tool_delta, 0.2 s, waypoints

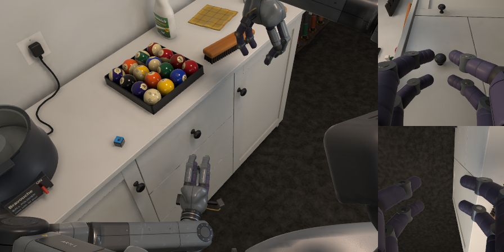R 159 587 792, 0 100 0, -74 0 67, 58, tips 22 -39 176, 22 39 176, -22 39 176, -22 -39 176. L -47 868 593, 17 0 99, 0 100 0, 20, tips 22 20 175, 22 -19 176, -22 -21 176, -22 21 176. Camera 952, -7 75 66, 100 10 0

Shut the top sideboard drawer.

R500500500500500500501t500500500i500500500m500500500r500500500 L524500467501500500523t500514500i500485500m500486500r500514500
